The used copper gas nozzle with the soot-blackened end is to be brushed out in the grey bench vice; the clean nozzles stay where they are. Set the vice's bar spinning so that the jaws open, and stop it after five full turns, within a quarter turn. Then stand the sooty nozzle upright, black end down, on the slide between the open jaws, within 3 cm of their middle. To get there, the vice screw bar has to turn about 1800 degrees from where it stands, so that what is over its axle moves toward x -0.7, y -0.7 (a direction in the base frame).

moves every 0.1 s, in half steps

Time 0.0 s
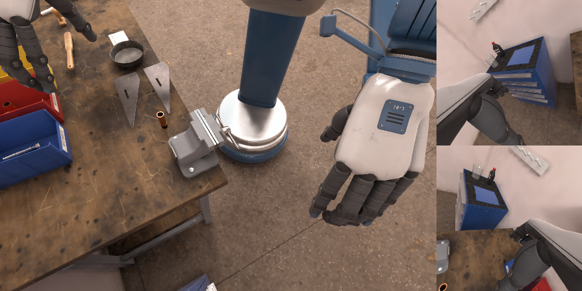C561 R424577350500600501471501404136t521485675i530648677m506649678r482650673l460647646e391565472 L557595292500600501529499596137t521515675i530352677m506351678r482350673l460353646e626615365

R504496502 L504498502
Lt510495502i500495498m500499500
Lt552463501i502479490m500487498r500495499l500499499
R504498502 Lt581420481i505460476m500467494r498483494l496494496
Lt570385452i507452466m500452483r495459479l491486490
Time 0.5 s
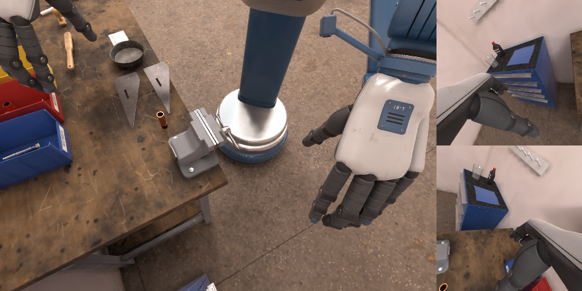C561 R424577350500600501471501404136t521485675i530648677m506649678r482650673l460647646e391565472 L557595292500600501528499596124t576479675i532334669m506335676r482343671l460354646e626615365

Lt513379434i506466473m501450471r494455471l485474478
Lt474415449m501474482r496473481l487477479
Lt473462478i501496495m500486488r498487488l492486486
Lt486491496i501500499m500498498r499494494
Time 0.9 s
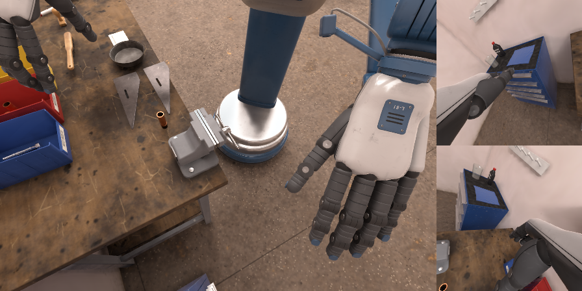C561 R424578350500600501471501404136t521485675i530648677m506649678r482650673l460647646e391565472 L557595292500600501528499596042t586357608i538300642m506288651r476301645l445331628e626615365

Lt494506510i502511510m500531520r500513511l499502501
Lt488517520i503528522m500613523r504577531l504536520
Lt477525523i503535525m501649468r509637496l516596509
Lt469525515m502610418r509624434l523610460
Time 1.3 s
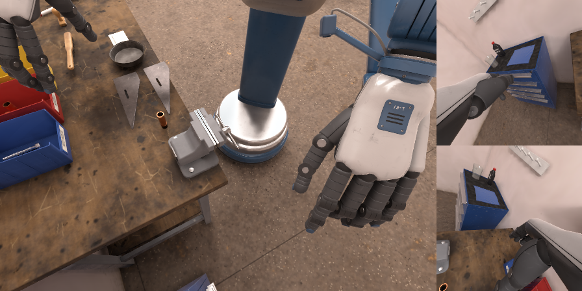C561 R424578350500600501471501404136t521485675i530648677m506649678r482650673l460647646e391565472 L557595292501600501528499596000t571373628i541326663m507403669r476383671l453376649e626615365

Lt477515506m501541423r510565417l515570432
Lt489505501i500509504r502510450l509518447
Lt498503501m500499491r499499483l503499479
Lr499499493l502499493
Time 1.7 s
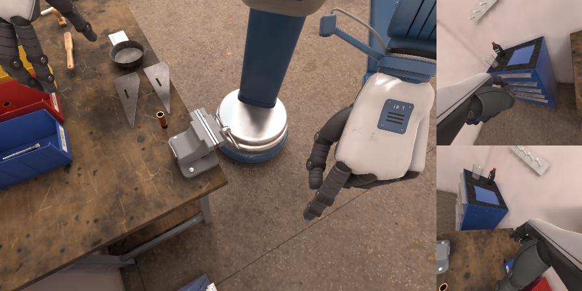C561 R424577350500600501471501404136t521485675i530648677m506649678r482650673l460647646e391565472 L557595292501600501528499596000t548386634i541342671m508444592r486447588l468447581e626615365

L502506510498500504500t500503500l501500496
L498518521495500511500r500500498
L497538537491502518500t499501500
L496556549488504523500
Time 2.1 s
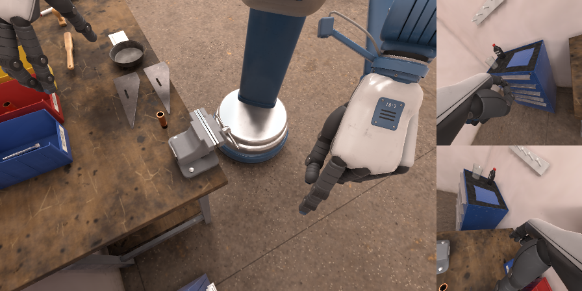C561 R424578350501600501471501404136t521485675i530648677m506649678r482650673l460647646e391565472 L555599296494600497529505596000t548389634i541343672m508443591r486447583l469447577e628622370

L494566557486504529500t499500500e549594585
L490570560485502530500e555594597
L492570561485502530500
L489570562485504530500
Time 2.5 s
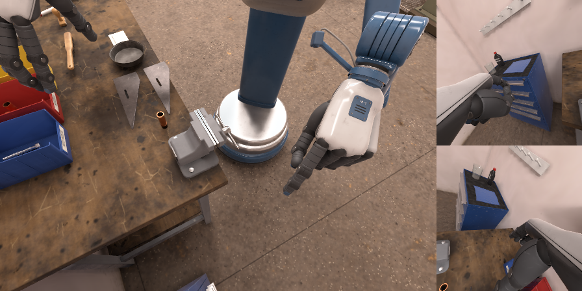C561 R424577350500600501471501404136t521485675i530648677m506649678r482650673l460647646e391565472 L552612307474596486528521594000t547389634i541344672m508443591r486447583l469447577e638641390

L488570561485504530500
L487572558487504531500
L487574558487502531500
L486574560484502532500
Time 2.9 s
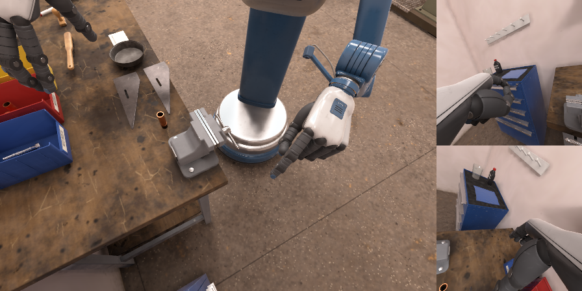C561 R424577350501600501471501404136t521485675i530648677m506649678r482650673l460647646e391565471 L547626319454586478525537590000t547389634i541344672m508443591r486447583l469447577e646657418

L486574560484502532500
L484576559483504534500
L480580562482504536500
L480584566482502536500
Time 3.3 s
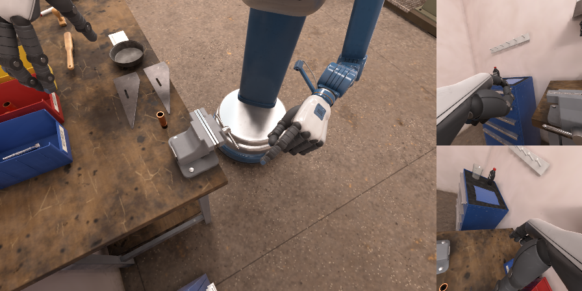C561 R424577350500600501471501404136t521485675i530648677m506649678r482650673l460647646e391565471 L543639329438573471519550585000t547389634i541344672m508443591r486447583l469447577e652665449

L478586567481502538500
L476586566481504538500
L477586564481504538500
L476584562481504538500
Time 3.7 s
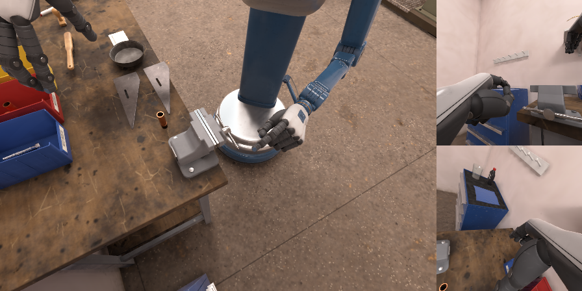C561 R424577350500600501471501404136t521485675i530648677m506649678r482650673l460647646e391565471 L536657344420548463505566575000t547389634i541344672m508443591r486447583l469447577e658664471

L473586563481504538500
L471584562482504536500
L470584561485504535500
L467580548486504529500
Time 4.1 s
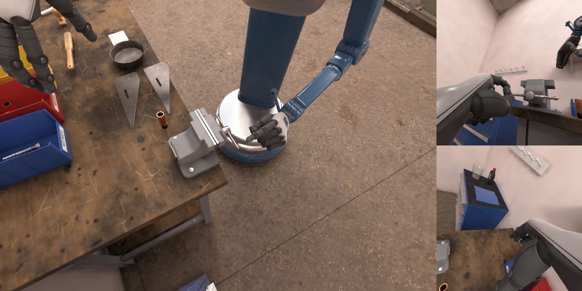C561 R424577350500600501471501404136t521485675i530648677m506649678r482650673l460647646e391565471 L531670355412524460490574567000t547389634i541344672m508443591r486447583l469447577e659663472

L462570523490504520500
L460556500496504509500
L465540489
L479526489
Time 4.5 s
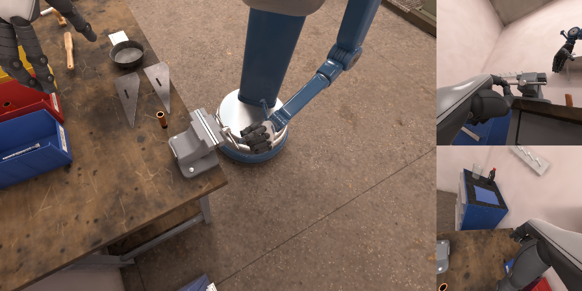C561 R424578350500600501471501404136t521485675i530648677m506649678r482650673l460647646e391565471 L522684358409510460481576562000t547389634i541344672m508443591r486447583l469447577e650666465

L491510496
hold
hold
hold
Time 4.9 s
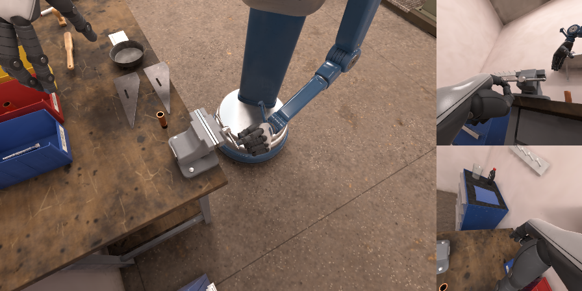C561 R424577350500600501471501404136t521485675i530648677m506649678r482650673l460647646e391565471 L521686357409511461482576562000t547389634i541344672m508443591r486447583l469447577e649666464

hold
hold
L504496502
L505496503499500502500
hold
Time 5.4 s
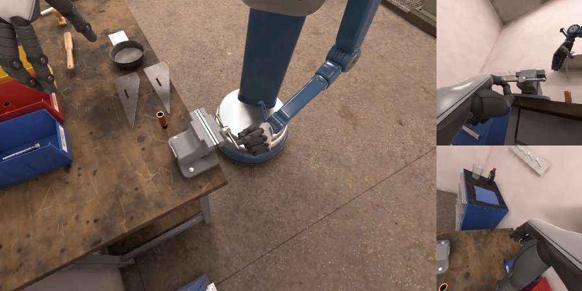C561 R424578350500600501471501404136t521485675i530648677m506649678r482650673l460647646e391565471 L521685358409511461482576562000t547389634i541344672m508443591r486447583l469447577e649666464

L502498501
hold
L500498500
L490496493
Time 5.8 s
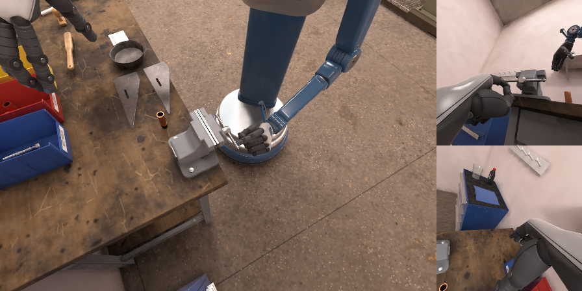C561 R424578350500600501471501404136t521485675i530648677m506649678r482650673l460647646e391565471 L521685357409510461482576562000t547389634i541344672m508443591r486447583l469447577e649666464

L478492482
L477476475
L485458472
L493426483
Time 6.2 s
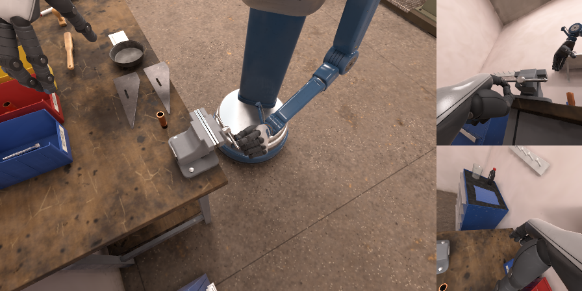C561 R424578350500600501471501404136t521485675i530648677m506649678r482650673l460647646e391565471 L517681353409510461482576562000t547389634i541344672m508443591r486447583l469447577e646667461

L496400504
L482392545
L462404581
L447456610i505492497
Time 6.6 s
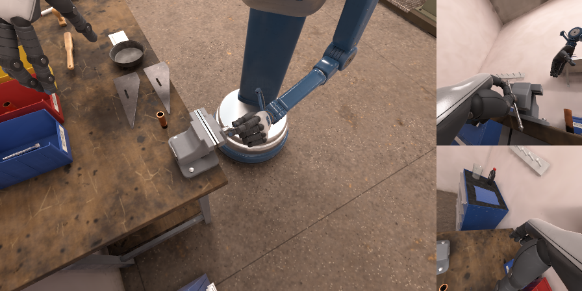C561 R424577350500600501471501404136t521485675i530648677m506649678r482650673l460647646e391565471 L512663359409512461482575564000t547389634i536348673m508443591r486447583l469447577e645666471

L442510616i506493498
L455574594i506498499
L474614556i506504501
L504628502i505507503
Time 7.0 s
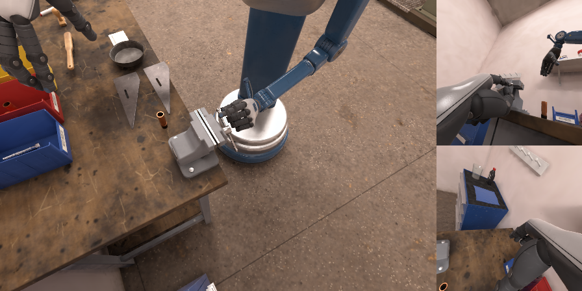C561 R424577351500600501471501404136t521485675i530648677m506649678r482650673l460647646e391565471 L503673377409510460481576562000t547389634i545332667m508443591r486447583l469447577e639666481

L530620453i501507503
L554578411i498508504
L566526385i490507504
R504496502 L563460393i487507504
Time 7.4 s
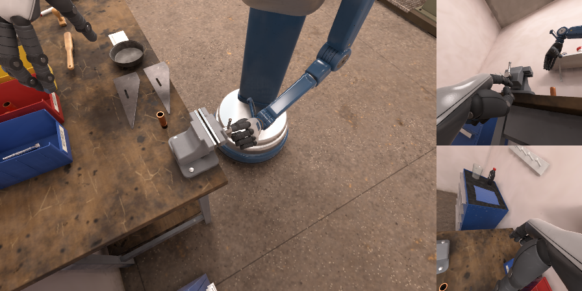C561 R424578350500600501471501404136t521485675i530648677m506649678r482650673l460647646e391565471 L511688364409509461482578560000t547389634i554348672m508443591r486447583l469447577e641667465

L552408414509500500500i486501502
L525376468i489496500
L496368521i495489497
R502496505 L467398575i499485495
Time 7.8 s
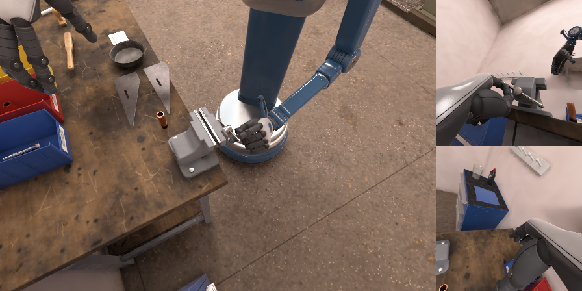C561 R424578349500600501471501404136t521485675i530648677m506649678r482650673l460647646e391565471 L516668355408511462483576563000t547389634i534358677m508443591r486447583l469447577e649666465

L448442608i501484495
L444508617i503488496
R504498502 L451564603i505495498
L473610558i506500500e470504505
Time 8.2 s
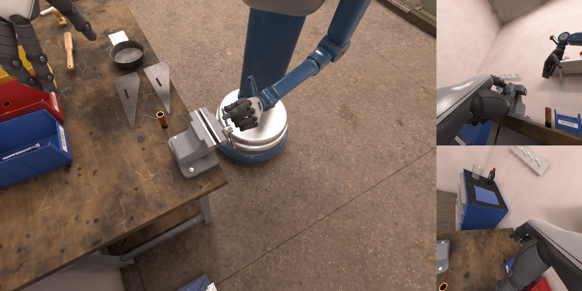C561 R424577351500600501471501404136t521485675i530648677m506649678r482650673l460647646e391565471 L506666375409511460481575563000t547389634i534333668m508443591r486447583l469447577e641666482

L497634510i506506502
R503498499 L528622458i505508503
L552592414i500510504
L566532390i497510505
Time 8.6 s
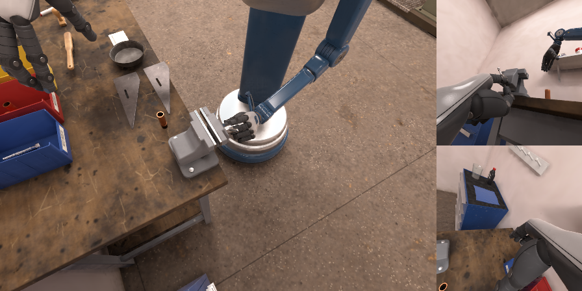C561 R424578350500600501471501404136t521485675i530648677m506649678r482650673l460647646e391565471 L509687370409509460481578560000t547389634i552337668m508443591r486447583l469447577e640667471

L567472388i492509505
R504496502 L549416415i487504503
L529378456i490496500
L498372517i494490498
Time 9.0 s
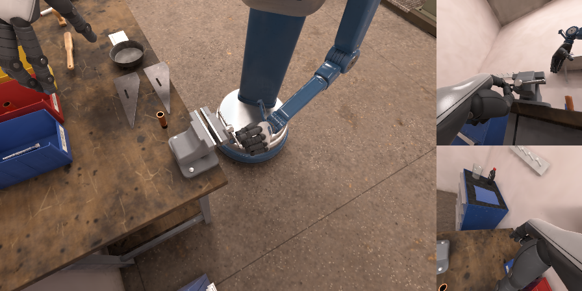C561 R424578350500600501471501404136t521485675i530648677m506649678r482650673l460647646e391565471 L518675354408510461483577562000t547389634i540361677m508443591r486447583l469447577e649666463

R504496506 L471386568i496484496
L450440605i500486496
R502496505 L441496618i501487495
L450564600i503494497
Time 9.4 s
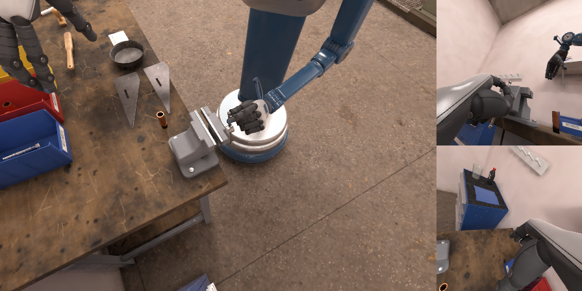C561 R424577350500600501471501404136t521484675i530648677m506649678r482650673l460647646e391565471 L510662371409511461482575564000t547389634i532340671m508443591r486447583l469447577e644666481

L466608568i505500500
L497630514i505504501
L524630465i504506503
R503498499 L549594419i500508504
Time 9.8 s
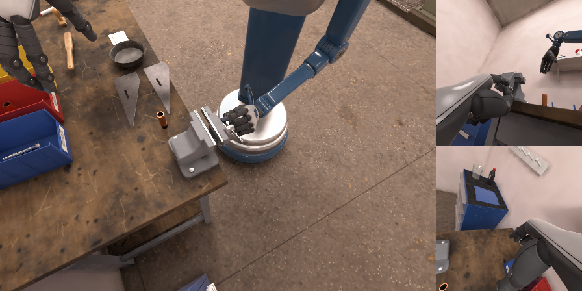C561 R424577350500600501471501404136t521485675i530648677m506649678r482650673l460647646e391565471 L507683376409509460481577561000t547389634i548333667m508443591r486447583l469447577e640667477

L566544390i496509504
L566478390i493510505
L555424404i488505503
R505496503 L529384454i490498500
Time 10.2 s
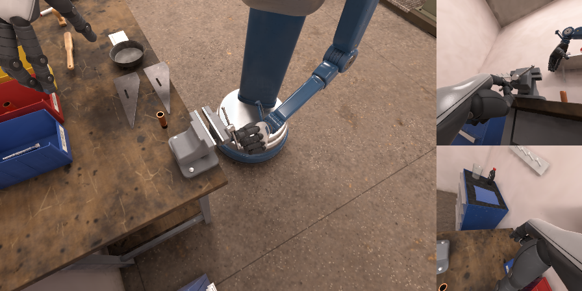C561 R424578350500600501471501404136t521484675i530648677m506649678r482650673l460647646e391565471 L518682357408510461483578560000t547389634i545358676m508443591r486447583l469447577e648666463

L504368509i494491498
L473390567i496488496
R501496507 L453430604i500487496
L444494617i500487496
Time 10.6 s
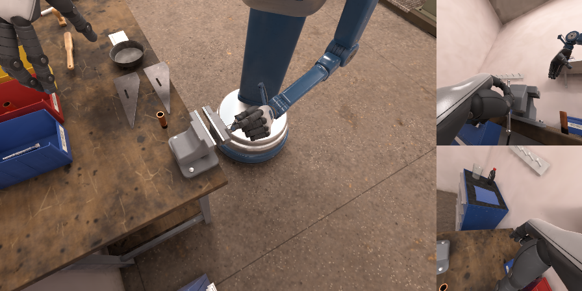C561 R424577350500600501471501404136t521484675i530648677m506649678r482650673l460647646e391565471 L515661365408512461483575564000t547389634i531349673m508443591r486447583l469447577e648665476

L446552607i504491498
L466604568i505497499
L490632524i506503502
L521628468i504508503
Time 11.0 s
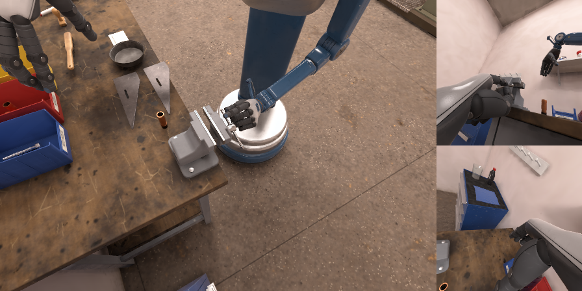C561 R424577351500600501471501404136t521484675i530648677m506649678r482650673l460647646e391565471 L507673379409510460481575563000t547389634i539330666m508443591r486447583l469447577e641666482

R503498499 L546604425i501510504
L563546395i496512505
L568490386i494510505
L554430406i489505503
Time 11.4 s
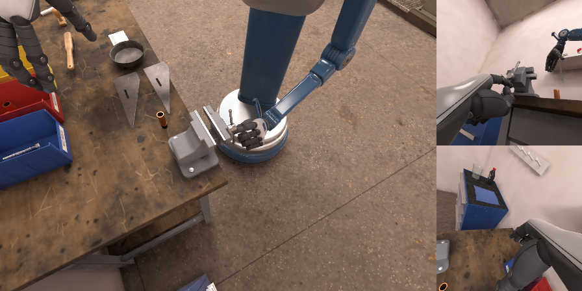C561 R424578350500600501471501404136t521484675i530648677m506649678r482650673l460647646e391565471 L517687362409509461482578560000t547389634i550353674m508443591r486447583l469447577e646667466

R504496502 L535386444i491498500
L504372504i493492498
L476380557i495484496
R501496507 L452428601i499483496
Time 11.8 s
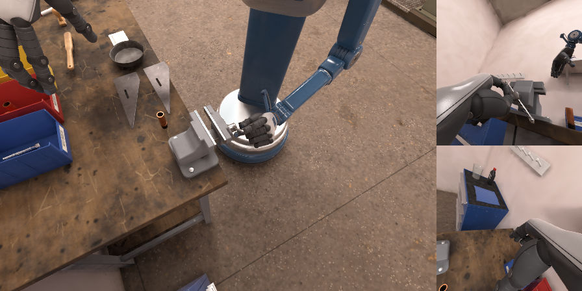C561 R424578349500600501471501404136t521484675i530648677m506649678r482650673l460647646e391565471 L520667357408511462483576563000t547389634i536358676m508443591r486447583l469447577e651665471

L443482619i501485495
R504498502 L449550606i503493497
L462598577i505498499
L489628526i505503502
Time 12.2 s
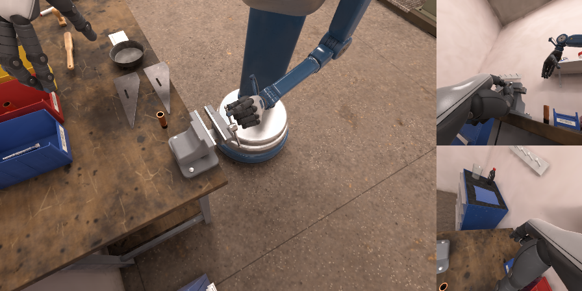C561 R424577351500600501471501404136t521484675i530648677m506649678r482650673l460647646e391565471 L509669379409510460481575563000t547389634i537330666m508443591r486447583l469447577e644665485

L516634477i504505503
R503498499 L544602430i501507504
L562558394i495512506
L563502391i491510505
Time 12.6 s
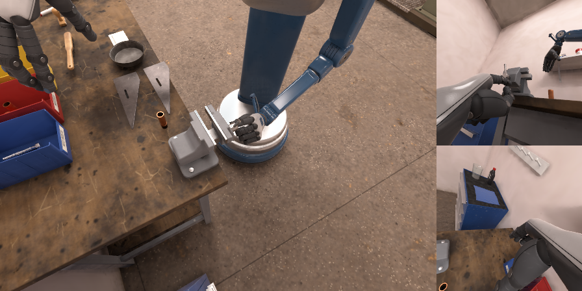C561 R424578350500600501471501404136t521484675i530648677m506649678r482650673l460647646e391565471 L515688369409508460481578559000t547389634i554340670m508443591r486447583l469447577e645667470

R504496500 L555462404i486507504
L538442436i489501500
L523442467i494497498
L511464492i496496498
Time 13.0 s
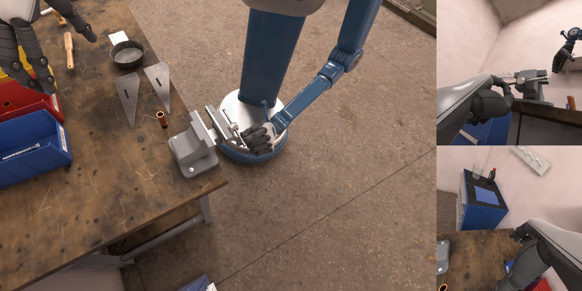C561 R424578349500600501471501404136t521484675i530648677m506649678r482650673l460647646e391565471 L523680355408510461483577562000t547389634i539352675m508443591r486447583l469447577e652665463

R502496505 L504484500i498497499
Li499496499
Li501496499
R504498500 Li501495498
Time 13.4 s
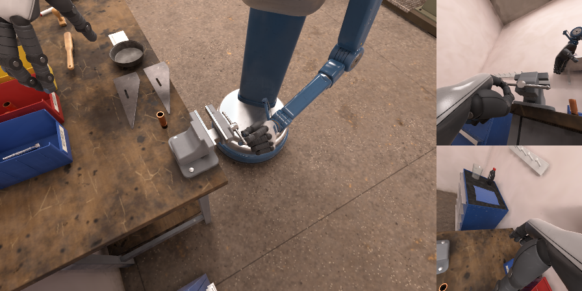C561 R424577350500600501471501404136t521484675i530648677m506649678r482650673l460647646e391565471 L523677355409511461482576563000t547389634i536349674m508443591r486447583l469447577e652665464

Li502494498
Li503494498
R503496504i498500500m500482499r500493501l500499500 L503496504
Ri495500500m500444485r500461498l502479508 Li504495498
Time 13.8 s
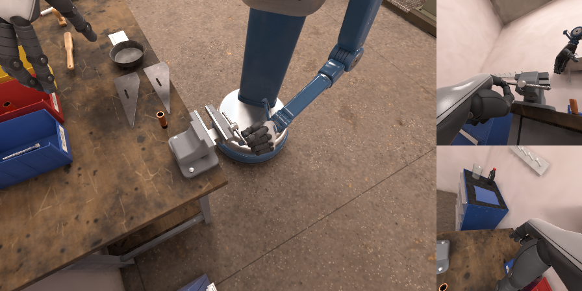C561 R424577350500600501471501404136t521485675i529648677m506645678r482648673l460646646e391565471 L523677354409511461482576563000t547389634i538344672m508443591r486447583l469447577e652665464

Ri493500499m502421452r502417467l507436502 Li504496498
Ri494500499m503438433r503420431l510413467 L502498501i504497499
Rm503472447r503455427l507436435
Rr501490462l503477442
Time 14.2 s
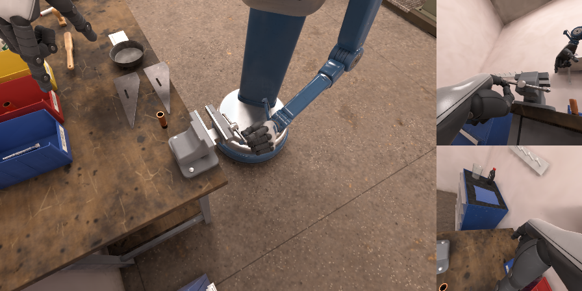C561 R424577350500600501471501404100t521484675i522648676m508564619r484558621l469563631e391565471 L523677354409511461482576563000t547389634i541342671m508443591r486447583l469447577e652665465

Rm500499493r501500492l500500471 Li501500500
Rm500500498r500500497l501500494
R504498502t500501500i500492502r500501495l501500497 L504498502i501501500
R507504504500498500500t500504501i500488502r500501495 L513498509
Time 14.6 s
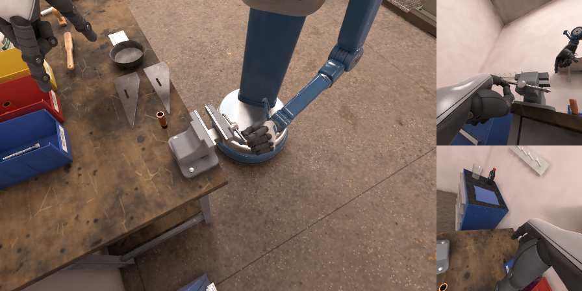C561 R424577350500600501471501404098t521485675i522646676m509562605r486556596l470554587e391565471 L523677354409511461482576563000t547389634i542342672m508443591r486447583l469447577e652665465

R511510505499494502500t500508501i500486501l500501498 L528498516i501501500
R517518506499490502500t500510501i500489500 L547498521
R521522508499486502500t500510500i500490500 L563498522
R524530510499484502500t500510500i500490500 L572498507i499500500
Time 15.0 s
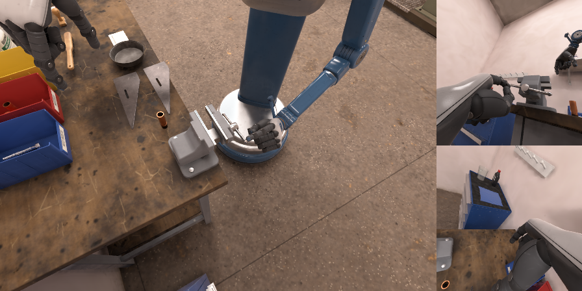C561 R427581351499600500478500403078t522496677i522629678m509562605r486557594l470555585e391566473 L531677358409511461482576563000t547389634i543343672m508443591r486447583l469447577e659663468

R526536511499482502500t500510500i500489500 L578500487
R530542513499480502500t500511500i500489500 L572500473
R531546513499478502500t500511500i500490500 L561500472
R533546514499478502500t500511500i500490500 L545498478
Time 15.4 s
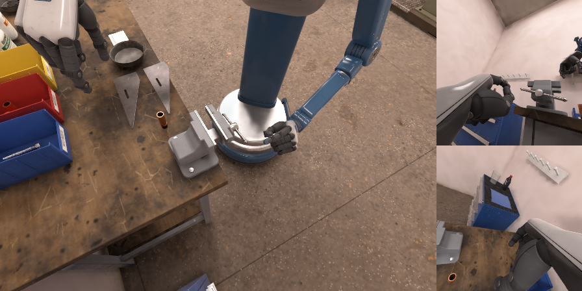C561 R432590353497600500492500400058t522509676i522615678m509562605r486557594l470555585e390569478 L546677354409511461482576563000t547389634i542343672m508443591r486447583l469447577e670660466

R534548517499478502500t500511500i500490500 L532498485
R534548517499476502500t500511500i500496500 L517498493
R534548517499476502500t500511500i500496500 L508498497
R534548517501478503500t499500500
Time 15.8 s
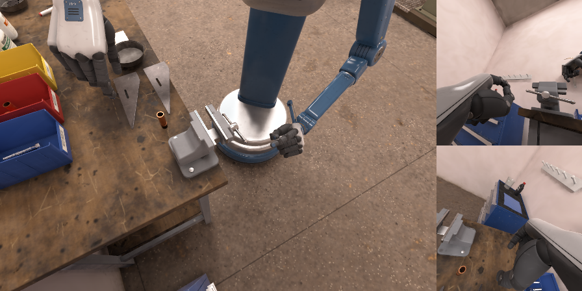C561 R438599356495600499507499400042t522521677i522607678m509562605r486557594l470555585e390572482 L550677352408510461482576563000t547389634i542343672m508443591r486447583l469447577e673658465

R535548520501478503500t500508499i500487498m500500497r500500497l500500498
R535548520500476500500t500501500i500499500m500500501r500500499l501500500
R535548520500476500500t500505500m500500501r500500501
R535548520499476502500i499505501l500500501
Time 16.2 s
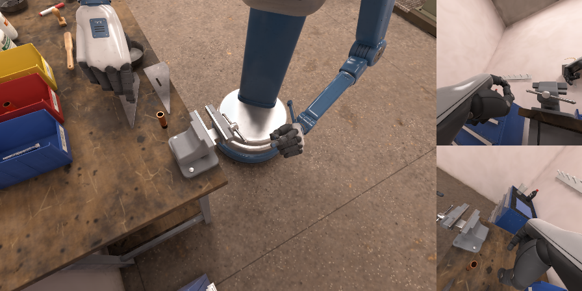C561 R444610359494600498524500403033t521527676i522601677m509562605r486557593l470555584e390575486 L550677352409510461482576563000t547389634i542343672m508443591r486447583l469447577e673658465

R535546520499478502500r500500501
R528536516499484502500
R519524512500490500500
R513514509500492500500
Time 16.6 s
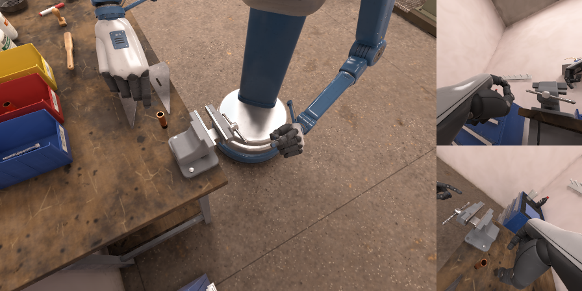C561 R450619363492600497537500407033t521528676i521605678m509562605r486557594l469555585e390577488 L550677352409510461482576563000t547389634i542343672m508443591r486447583l469447577e672658465

R514514507500492500500e497488501
R516514508500492500500e492464503
R514512507500492500500e488442501
R512514508500492500500e489442504
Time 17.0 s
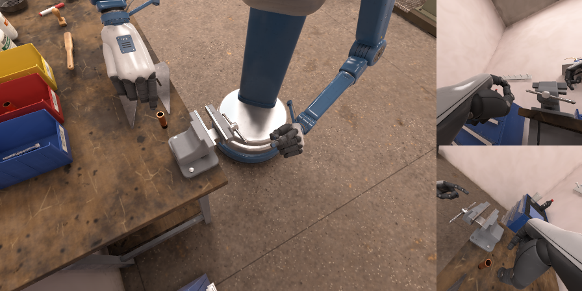C561 R452623364492600497542500409033t521528676i521605678m509562605r486557594l469555585e389570488 L550677352409510461482576563000t547389634i542343672m508443591r486447583l469447577e672658465

R510518507498494499500e493446501
R510518507498494499500e495446497
R510522507e497464496
R506522505e500484496 Le495502502
